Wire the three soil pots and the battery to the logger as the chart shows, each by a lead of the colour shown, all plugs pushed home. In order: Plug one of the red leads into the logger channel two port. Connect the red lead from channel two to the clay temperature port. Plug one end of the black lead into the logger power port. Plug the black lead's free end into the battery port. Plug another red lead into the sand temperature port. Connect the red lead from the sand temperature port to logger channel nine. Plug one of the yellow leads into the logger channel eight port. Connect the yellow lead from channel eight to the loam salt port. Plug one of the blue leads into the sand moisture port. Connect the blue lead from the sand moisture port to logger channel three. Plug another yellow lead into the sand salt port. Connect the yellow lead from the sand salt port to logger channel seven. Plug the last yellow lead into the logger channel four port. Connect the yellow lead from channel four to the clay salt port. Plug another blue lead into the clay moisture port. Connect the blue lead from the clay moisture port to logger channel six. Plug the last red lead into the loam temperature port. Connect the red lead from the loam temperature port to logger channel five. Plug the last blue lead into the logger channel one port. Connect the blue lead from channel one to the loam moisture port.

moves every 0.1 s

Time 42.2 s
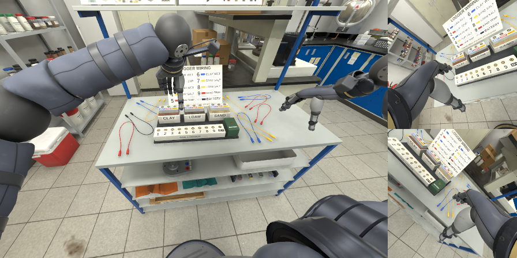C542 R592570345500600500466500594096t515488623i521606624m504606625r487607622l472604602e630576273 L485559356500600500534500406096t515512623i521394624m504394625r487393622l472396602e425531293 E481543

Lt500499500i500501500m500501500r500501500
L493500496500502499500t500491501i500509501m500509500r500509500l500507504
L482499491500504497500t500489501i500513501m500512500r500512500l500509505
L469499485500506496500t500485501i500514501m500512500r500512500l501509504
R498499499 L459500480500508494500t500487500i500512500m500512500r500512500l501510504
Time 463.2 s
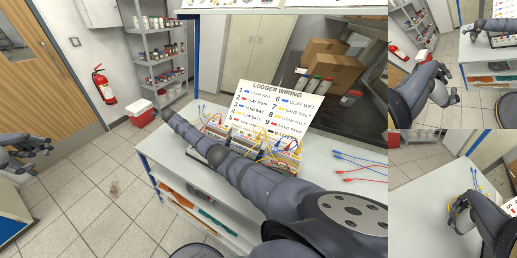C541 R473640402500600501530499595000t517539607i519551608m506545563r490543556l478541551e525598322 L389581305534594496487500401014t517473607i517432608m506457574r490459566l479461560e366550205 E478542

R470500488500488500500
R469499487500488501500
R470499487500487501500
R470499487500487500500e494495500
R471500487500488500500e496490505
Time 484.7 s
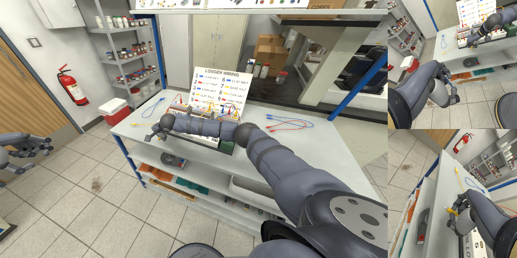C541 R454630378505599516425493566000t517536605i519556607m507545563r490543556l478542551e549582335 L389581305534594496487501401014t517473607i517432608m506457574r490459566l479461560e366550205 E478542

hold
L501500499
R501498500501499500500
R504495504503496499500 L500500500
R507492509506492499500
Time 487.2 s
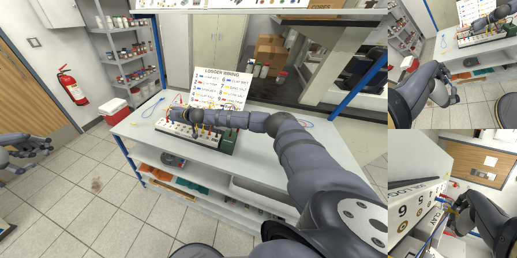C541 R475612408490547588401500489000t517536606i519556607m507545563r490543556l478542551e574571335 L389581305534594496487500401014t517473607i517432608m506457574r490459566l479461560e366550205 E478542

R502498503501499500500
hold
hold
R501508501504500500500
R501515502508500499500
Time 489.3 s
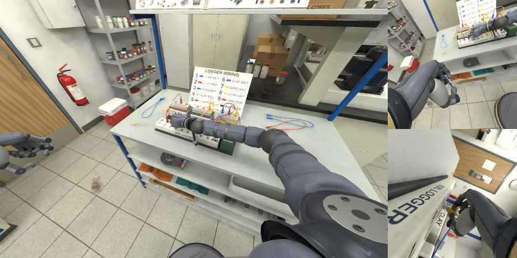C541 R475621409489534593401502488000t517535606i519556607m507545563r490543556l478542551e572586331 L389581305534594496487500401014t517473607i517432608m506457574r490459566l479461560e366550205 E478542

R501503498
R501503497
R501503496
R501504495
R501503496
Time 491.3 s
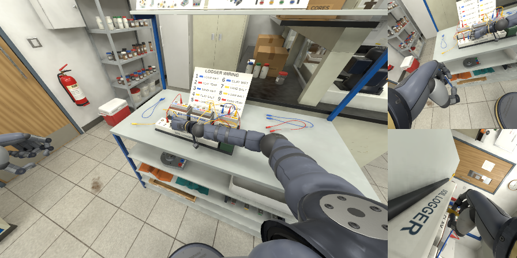C541 R475624407489533594401502487000t516536606i519556607m507545563r490543556l478542551e573589330 L389581305534594496487501401014t517473607i517432608m506457574r490459566l479461560e366550205 E478542

R505512498
R503512498
R502510499
R502510500
R503511501
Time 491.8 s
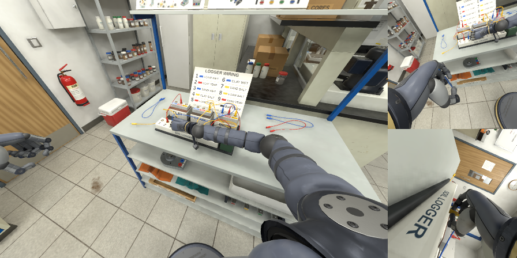C541 R475625407489533594401502488000t516536606i519556607m507545563r490543556l478542551e573590329 L389581305534594496487501401014t517473607i517432608m506457574r490459566l479461560e366550205 E478542

R503511501
hold
hold
R503508501t503508496i502490494
R503506501t501500500i500499500
R503505501t500498500i500501500
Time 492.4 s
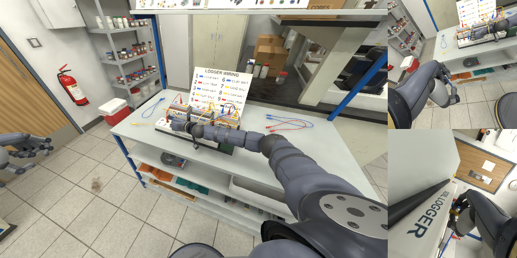C541 R475625406489534593401502488001t516535607i518557608m507545563r490543556l478542551e573590329 L389581305534594496487501401014t517473607i517432608m506457574r490459566l479461560e366550205 E478542

Rt500497500i500503500
Rt500496500i500503500
R502500500t500495500i499506499m500499503r500499502l500499501
R502497495t501497500i499506500m500499506r500500504l501497503
R501494490500500501500m500500507r500498506l500498505
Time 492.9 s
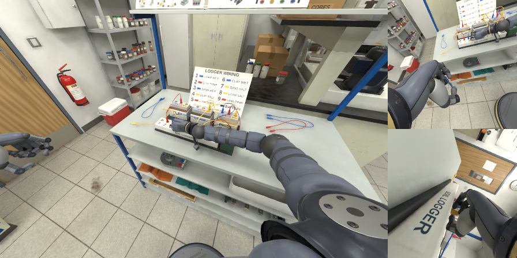C541 R476626405489534593401502488010t516530606i517565608m507544567r490542559l479540553e574590328 L389581305534594496487500401014t517473607i517432608m506457574r490459566l479461560e366550205 E478542

R501491485i500501500m500500506r500499503l500499503
R502489482499500500500t501500500i500499500m500500505r500500502l500500502
R502481481498501501500m500500504r500500502l501500502
R501472482497502502500t500496500i499503500
R500461487495504503500t500496500i500503500r500500502
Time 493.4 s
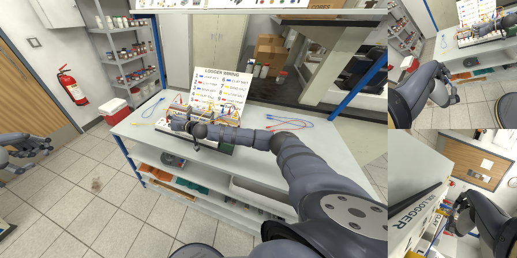C541 R477615395491538592400499490013t517528606i517567608m507544574r490541563l479539557e580586328 L389581305534594496487500401014t517473607i517432608m506457574r490459566l479461560e366550205 E478542

R498453492494505504500r500500502l500500502e503473510
R496455495492507505500e498475510
R494463496489509507500r500499501l500500502e492482509
R492473496488509508500r500499501
R490482496488510508500
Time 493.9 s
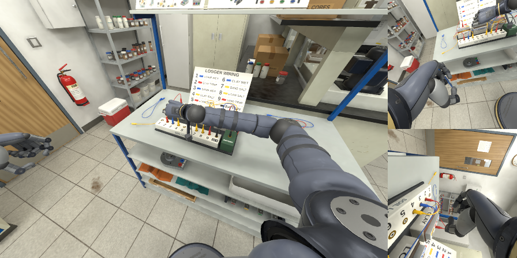C541 R475595392498554584401486507015t517526606i517568608m507544574r490541566l479539559e578575333 L389581305534594496487500401014t517473607i517432608m506457574r490459566l479461560e366550205 E478542

R490488495488511507500
R490491495489510507500
R489493495489510508500
R489496495488511508500
R490498495489511507500
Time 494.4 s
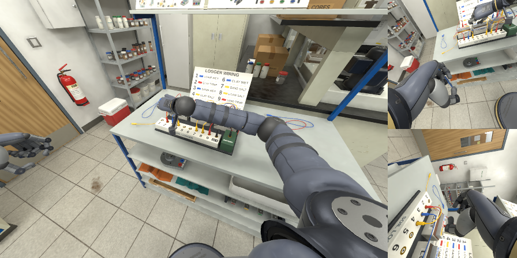C541 R469592389505572569408477531015t517526606i517568608m507544574r490540566l479539560e568576335 L389581305534594496487500401014t517473607i517432608m506457574r490459566l479461560e366550205 E478542

R489499495489511507500
R489499494489512507500
R489500494490512507500
R489501494490512507500
R489502495489512507500
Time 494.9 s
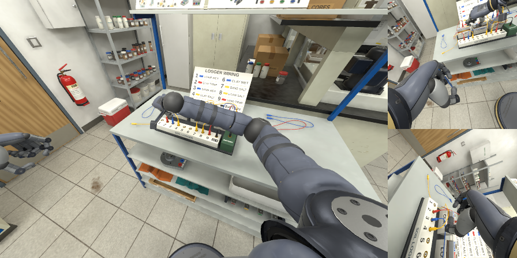C541 R463593385508586551421474556015t517526606i517568608m507544574r490540566l479539560e557578336 L389581305534594496487500401014t517473607i517432608m506457574r490459566l479461560e366550205 E478542

R488502495490512507500
R488504494490513506500
R488504493490513506500
R488504493491513506500e480500499
R488506494491514506500
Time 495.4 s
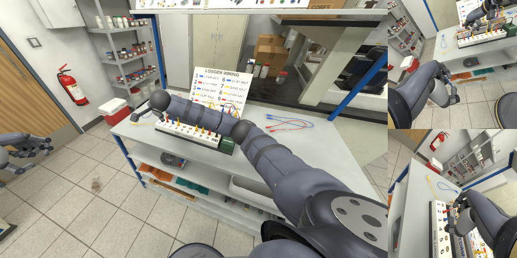C541 R456595381507595531441479578015t517526606i517568608m507544574r490540566l479539560e545579336 L389581305534594496487500401014t517473607i517432608m506457574r490459566l479461560e366550205 E478542

R488506494491514505500
R487508493492514505500
R486509492492514505500
R486511491492514504500
R485512491493515504500
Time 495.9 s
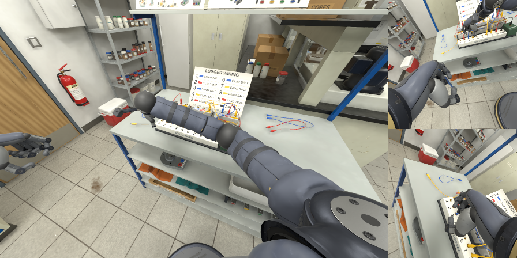C541 R449601376504599514467489594015t517526606i517568608m507544574r490540566l479539560e532581333 L389581305534594496487500401014t517473607i517432608m506457574r490459566l479461560e366550205 E478542

R483516490493516504500
R482521489494516504500
R480529488495514503500
R478537487495513502500
R478542486496511502500e477507486
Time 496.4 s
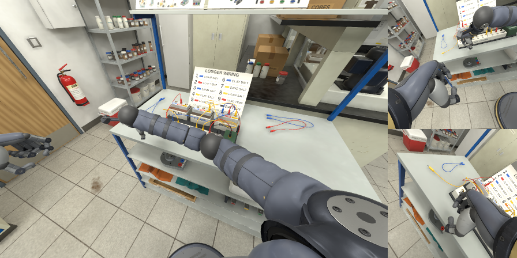C541 R439614369501600502492498600015t517526606i517568608m507544574r490540566l479539560e517586325 L389581305534594496487500401014t517473607i517432608m506457574r490459566l479461560e366550205 E478542

R480542487498509501500e483499491
R484537490499506501500e486495495
R488528492499504501500e489494496
R494514496e494496498
hold
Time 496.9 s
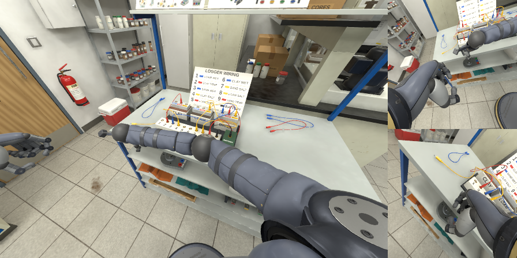C541 R431632364499600499503501600015t517526606i517568608m507544574r490540566l479539560e510584322 L389581305534594496487501401014t517473607i517432608m506457574r490459566l479461560e366550205 E478542

R501500500
hold
hold
B507500500
B519500500
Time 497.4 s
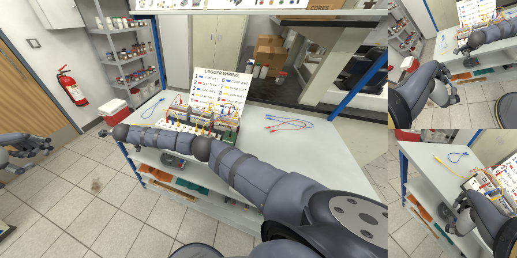C541 R431631365499600500503500600015t517526606i517568608m507544574r490540566l479539560e510585323 L389581305534594496487501401014t517473607i517432608m506457574r490459566l479461560e366550205 E478542

B531500502
B542500503
B551500503
R499501501 B558500503
B561501502
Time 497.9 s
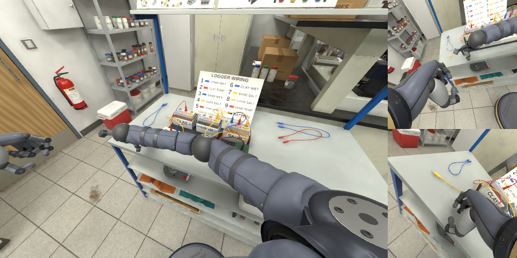C541 R431632364499600499503501600015t517526606i517568608m507544574r490540566l479539560e512585319 L389581305534594496487501401014t517473607i517432608m506457574r490459566l479461560e367550202 E478542

B560501501
B557500499
B552500499
B544500500
B534500500
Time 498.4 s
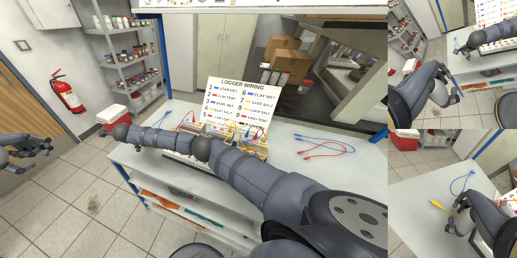C541 R431632364499600499503501600015t517526606i517568608m507544574r490540566l479539560e511584319 L389581305534594496487500401014t517473607i517432608m506457574r490459566l479461560e367550202 E478542

B522500500
hold
hold
hold
hold
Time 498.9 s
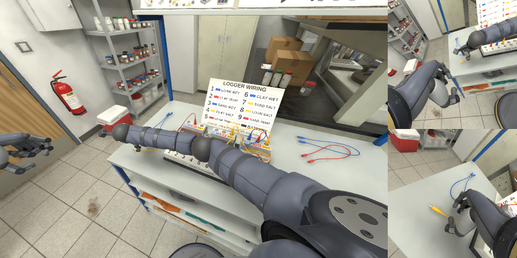C541 R431631364499600500503500600015t517526606i517568608m507544574r490540566l479539560e510585323 L389581305534594496487501401014t517473607i517432608m506457574r490459566l479461560e366550206 E478542

hold
hold
hold
hold
R494504499500501500500e491495497
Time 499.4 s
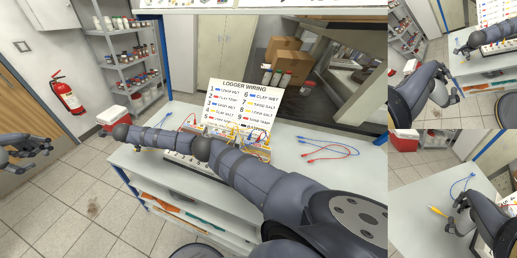C541 R430632364499600499503501600015t517526606i517568608m507544574r490540566l479539560e510584322 L389581305534594496487501401014t517473607i517432608m506457574r490459566l479461560e366550205 E478542

R486509500e482490493
R483510501501502499500e478488489
R485510500e478489489
R491511500e486493492
R498513500e493498496
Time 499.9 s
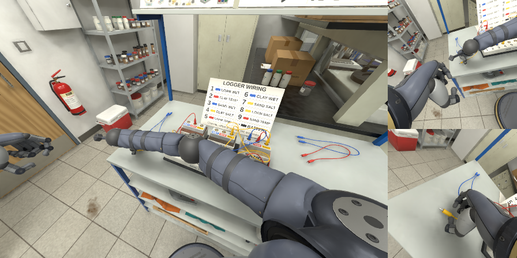C541 R424638364501600500505500600015t517526606i517568608m507544574r490540566l479539560e500579317 L389581305534594496487501401014t517473607i517432608m506457574r490459566l479461560e366550205 E478542

R501512500e497501498
R501509501
R500506500
R499503499
hold
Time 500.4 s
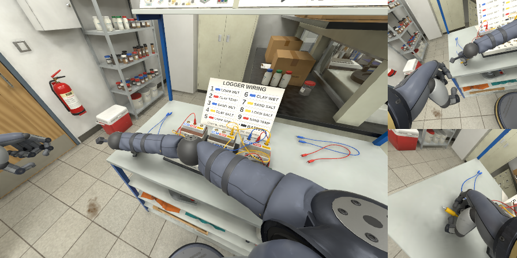C541 R424642364500600500505500600015t517526606i517568608m507544574r490540566l479539560e499580316 L389581305534594496487500401014t517473607i517432608m506457574r490459566l479461560e366550205 E478542

hold
hold
R500502499500502500500t500505500i500495500
R499504498
R498503498500501501500i500495500
R500502499i500495501
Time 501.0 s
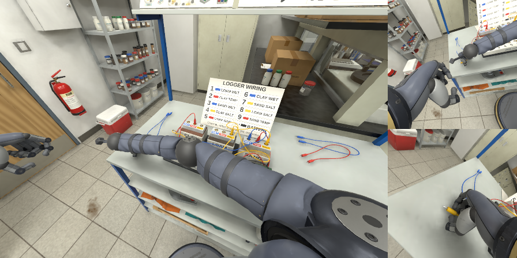C541 R423643364500600500507500600009t517530606i518564607m507544574r490540566l479539560e498580315 L389581305534594496487500401014t517473607i517432608m506457574r490459566l479461560e366550205 E478542

Rt500501500
Rt500502500i500495500
Rt500503500i500495500
Rt500504500
Rt501502500i500500501
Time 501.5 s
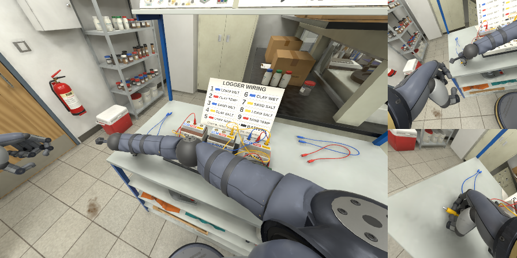C541 R423643364499600501507500600003t517533607i518557608m507544574r490540566l479539560e498580315 L389581305534594496487501401014t517473607i517432608m506457574r490459566l479461560e366550205 E478542

Rt501502499i501498499l500500499
Rt501505497i501494497m500500497r500500497l500500497
Rt501508495i502492495l501500497
Rm500500497r500500497
Rt501509496i501492496m500500497r500500497l501501498
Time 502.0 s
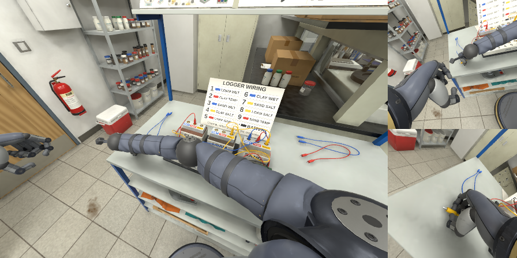C541 R423643363499600500507500600000t518535605i520556606m507544571r490540563l479539557e498580315 L389581305534594496487500401014t517473607i517432608m506457574r490459566l479461560e366550205 E478542

Rt501508497m500500497l501501498
Ri501492497m500500497r500500497l500500498
Rm500500497r500500497l500500498
R501500500t501510495i502490495m500500497l500500498
R500497500t502516491i503485491m500500497r500501498l500501498
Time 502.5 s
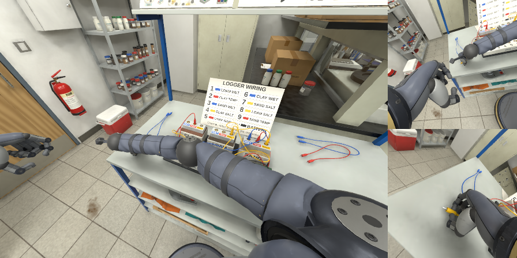C541 R423643363499600500507500600000t518535606i520556607m507544567r490540559l479540554e498580315 L389581305534594496487501401014t517473607i517432608m506457574r490459566l479461560e366550205 E478542

R500492500t502517490i502484490m500500497r500501498
R500484501t502518490i503483489m500501498l500501499
R501477501500499499500r499501499l500501499
R503470500501498498500m500501499r499501499
R504465501502497498500
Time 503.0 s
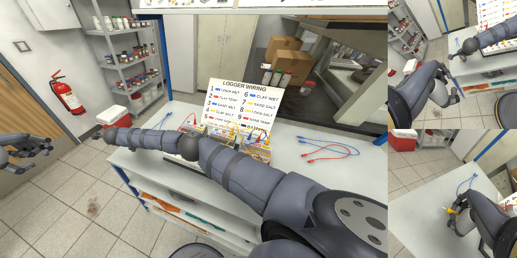C541 R424633363501600501506499600000t517536605i519556608m507545563r490542557l478541551e501577318 L389581305534594496487500401014t517473607i517432608m506457574r490459566l479461560e366550205 E478542

R505458502502496498500e510480514
R506452502502495497500e510467516
R507449501503494496500e510466514
R508449501504493496500t503516491i503483488r500501499e511471512
R510451503504492496500
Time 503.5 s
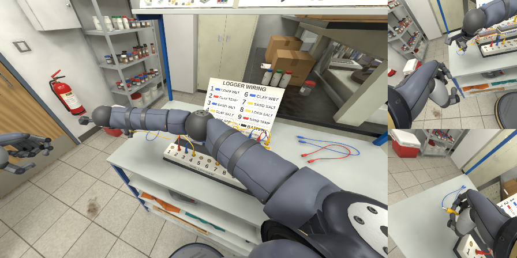C541 R427606365506600508495493600000t517536605i519556608m507545563r490542556l478542551e507561326 L389581305534594496487500401014t517473607i517432608m506457574r490459566l479461560e366550205 E478542

R515454504505490494500
R520459506506488493500
R523467507507487493500
R525475507508486492500
R526482507508486492500e532485512
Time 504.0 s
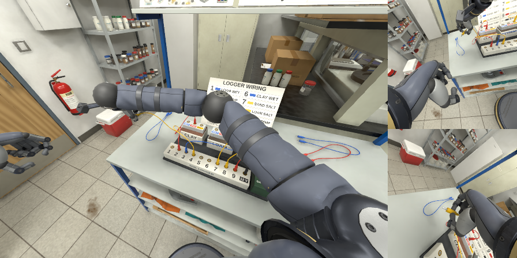C541 R438585368515596523471482594000t517536605i519556608m507545563r490543556l478542551e520550334 L389580305534594496487501401014t517473607i517432608m506457574r490459566l479461560e366550205 E478542

R526486507507487492500
R527489507507486492500e532495509
R528493507507486492500t504516492e534501508
R528494507507486493500e536499507
R528495508508486493500e536495505
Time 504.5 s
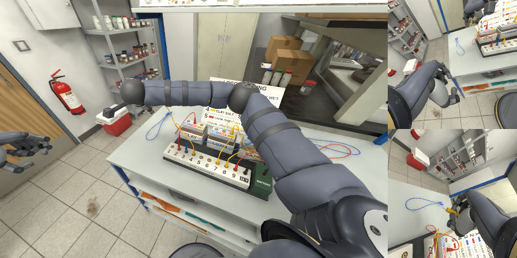C541 R454579373520589542444475579000t517536605i519556608m507545563r490543556l478542551e539547339 L389580305534594496487501401014t517473607i517432608m506457574r490459566l479461560e366550205 E478542

R528498507508486492500
R528499507507487492500
R528500508507487493500
R529501508507486493500
R530502508507486492500
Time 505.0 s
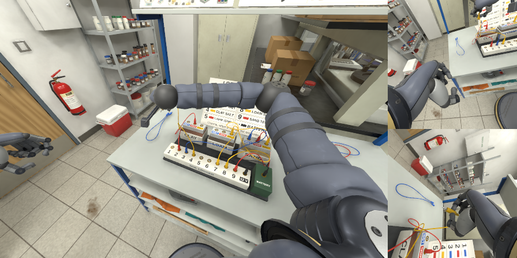C541 R469579378518578560422475557000t518536605i519556608m507545563r490543556l478542551e561547339 L389581305534594496487500401014t517473607i517432608m506457574r490459566l479461560e366550205 E478542

R529502508508486492500
R529502508508486493500e540499490
R529503508507486493500e539500488
R529503508507486493500e538501486
R530505508508486493500e537503484
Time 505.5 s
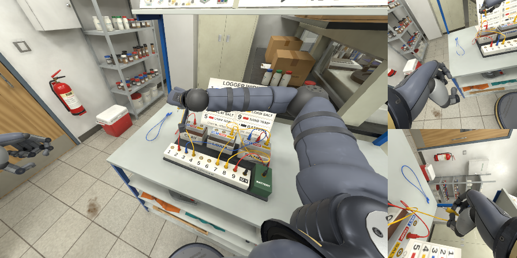C541 R485580384511565575407481530000t518536605i519556608m507545563r490543556l478542551e583548334 L389581305534594496487501401014t517473607i517432608m506457574r490459566l479461560e366550205 E478542

R530506508508486493500i504482487e536502482
R530508508507486492500
R530510508507486492500
R530517509508486493500
R529525509507487493500
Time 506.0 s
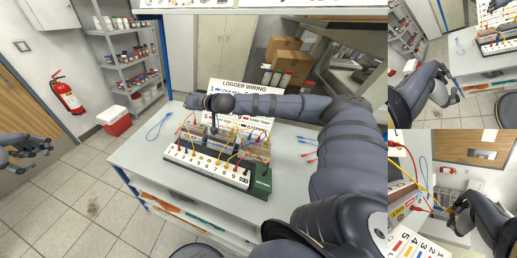C541 R501585389497552585400493501000t518536605i519555608m507545563r490543556l478542551e602550323 L389581305534594496487501401014t517473607i517432608m506457574r490459566l479461560e366550205 E478542

R523528507505490494500
R516527505504493496500
R509521502502496498500
R505512501501498499500
R502505501
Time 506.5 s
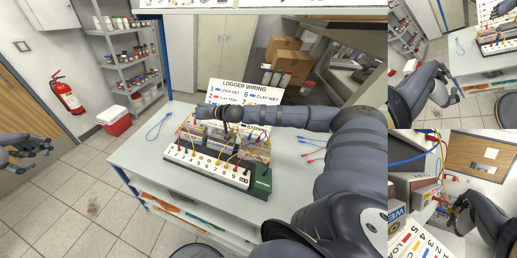C541 R509597391490547588401500489000t518536605i519555608m507545563r490543556l478542551e607554319 L389581305534594496487500401014t517473607i517432608m506457574r490459566l479461560e366550205 E478542

Rt502516493
hold
hold
hold
hold
